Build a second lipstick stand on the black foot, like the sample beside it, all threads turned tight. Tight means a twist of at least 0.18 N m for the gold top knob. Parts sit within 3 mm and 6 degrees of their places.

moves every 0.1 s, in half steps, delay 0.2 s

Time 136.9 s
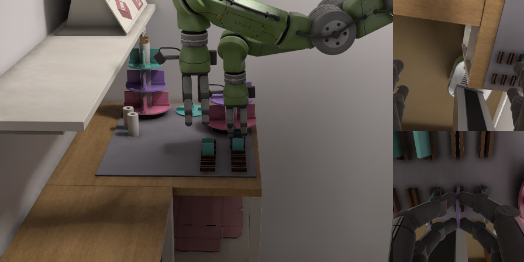C522 R526668663505600499504500600000t518492646i518506646m482507646r482492646e596591685 L497624592500600500495500600126t518574647i518426647m482426647r482574647e572579594

R496454506
R484436522500498500500
R472420539499494498500
R458416564499492498500
R447420585500492500500
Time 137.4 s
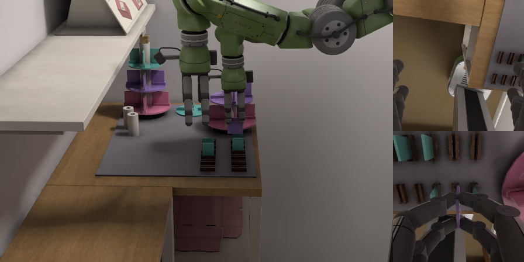C522 R523653667505600499502501600000t518492646i518506646m482507646r482492646e595587686 L497624592500600500495500600126t518574647i518426647m482426647r482574647e572579594

R445432604500490500500
R451444612500490500500
R474460609498492501500
R498476597499494503500
R517500570
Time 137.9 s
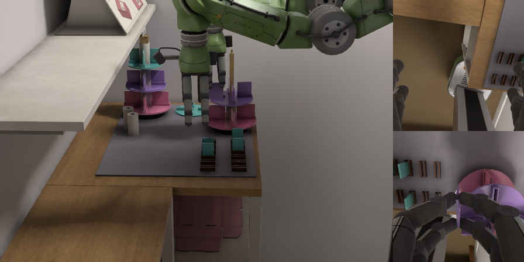C522 R510637692505600498495503600000t518492646i518506646m482507646r482492646e585578691 L497624592500600500495500600126t518574647i518426647m482426647r482574647e572579594

R524516539
R517514516
R507506505
hold
hold
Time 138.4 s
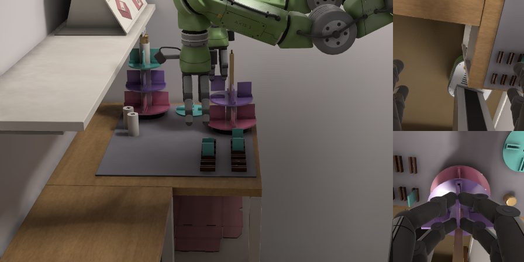C522 R514639703504600498493503600000t518492646i518506646m482507646r482492646e588579694 L497624592500600500495500600126t518574647i518426647m482426647r482574647e572579594

R504506498502500499500
R506512499504500498500
R506516499
R504516500
hold
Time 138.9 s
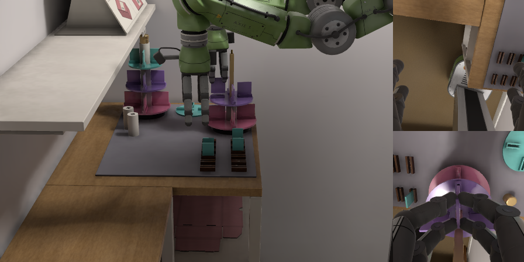C522 R514641703505600499493501600000t518492646i518506646m482507646r482492646e588580694 L497624592500600500495500600126t518574647i518426647m482426647r482574647e572579594

hold
hold
hold
R502504499
R500508500
R500508500
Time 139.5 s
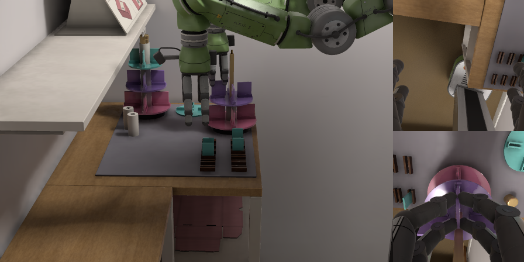C522 R514642703505600499493501600000t518492646i518506646m482507646r482492646e588580694 L497624592500600500495500600126t518574647i518426647m482426647r482574647e572579594

R500506500t500509496i500487494m500486494r500514494
Rt500503499i500495498m500495498r500505498
Rt500499500i500501500m500501500r500499500
Rt500499500i500501500m500501500r500499500
R503500501t500498500i500501500m500502500r500498500
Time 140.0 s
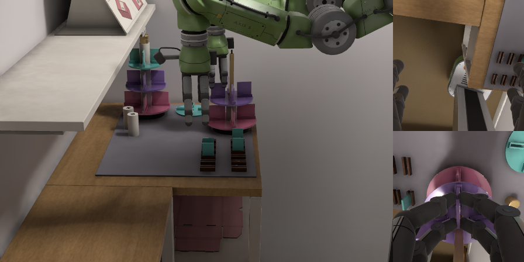C522 R514644703505600499493501600001t518491646i518508646m482508646r482491646e587581694 L497624592500600500495500600126t518574647i518426647m482426647r482574647e572579594

Rt500498500i500502500m500502500r500498500
Rt500496500i500504500m500504500r500496500
hold
Ri500504500m500504500r500497500
Rt500499500i500503500m500503500r500498500
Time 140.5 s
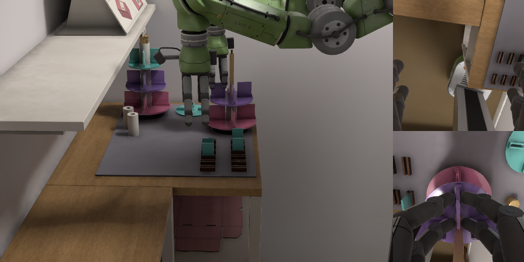C522 R514644703505600499493501600007t518487646i518511646m482511646r482488646e587581694 L497624592500600500495500600126t518574647i518426647m482426647r482574647e572579594

Rt500499500i500503500
Rr500499500
Rm500501500
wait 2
R502482499
R500464500500502500500t500496500i500503500m500503500r500496500
R492460497499516498500t500491500i500509500m500509500r500491500
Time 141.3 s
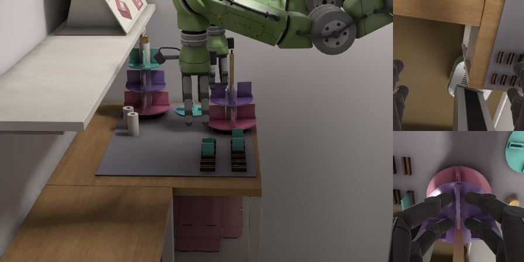C522 R514644703505600499493501600014t518485646i518515646m482515646r482485646e588580694 L497624592500600500495500600126t518574647i518426647m482426647r482574647e572579594

R480468496500536496500t500486500i500514500m500514500r500486500
R465478493499558494500t500488500i500513500m500513500r500487500
R456486493498572492500i500508500
R451494491496582493500r500496500
R451498491496586493500
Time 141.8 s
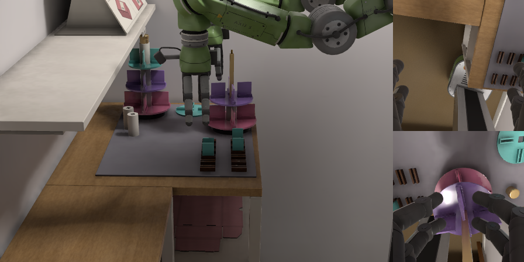C522 R510636702507600498517501599039t518472646i518527647m482527647r482473646e582578694 L497624592500600500495500600126t518574647i518426647m482426647r482574647e572579594

R453502490495586494500e449490510 Le498502501
R453504490496586496500
R454506489494588496500
R454508489493588499500
R453512490493588499500
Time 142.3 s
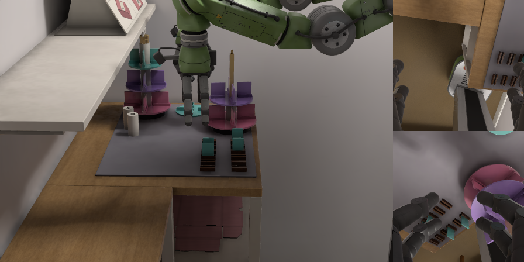C522 R495637699508599487585500553045t518470646i518530647m482531646r482470646e566576697 L497624592500600500495500600126t518574647i518426647m482426647r482574647e572580594

R453516490493588499500
R454518489492588502500
R456518488491588504500
R456520488491588504500
R454522489492588506500
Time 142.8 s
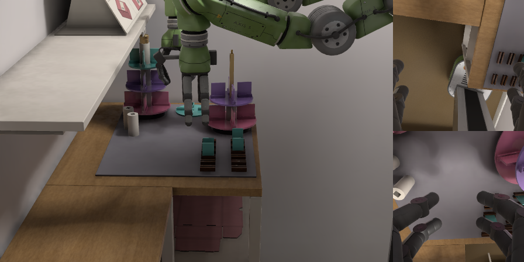C522 R481641696495597478597500476045t518470646i518530647m482531646r482470646e562581698 L497624592500600500495500600126t518574647i518426647m482426647r482574647e572580594

R453524488494588505500
R451526487495588507500
R451530487496588509500
R451532487496586511500
R451534487498582510500
